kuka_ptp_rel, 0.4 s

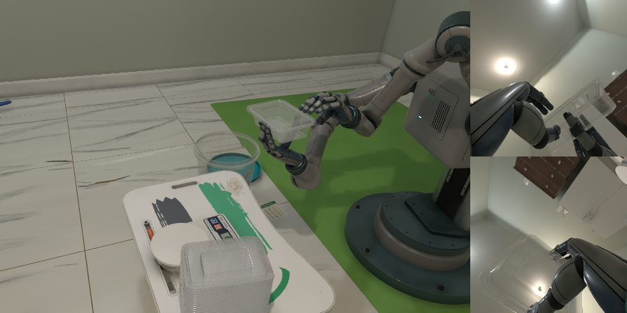R joints 61 12 90 69 121 -96 -10, 613 28 547, 2 -7 100, 95 31 0, 93, tips 14 -10 122, 22 101 120, 4 100 123, -13 103 121, -29 103 97. L joints 144 -10 38 123 -9 135 -82, 546 39 573, 91 32 -27, -27 -3 -96, 30, tips 15 -25 122, 21 -70 123, 4 -70 123, -12 -71 119, -27 -72 107. Torso joints 246. Camera 902 923 1002, -16 -84 -52, -99 15 6

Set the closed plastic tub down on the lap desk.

R: GRIP(80.9)
L: PTP_REL {A1 -0.16, A2 0.17, A3 -0.22, A4 -0.21, A5 -0.14, A6 -0.29, A7 0.09}
L: GRIP(30.0)
L: SET_thumb({thumb_x -0.1, thumb_y -1.3, thumb_z -0.4})
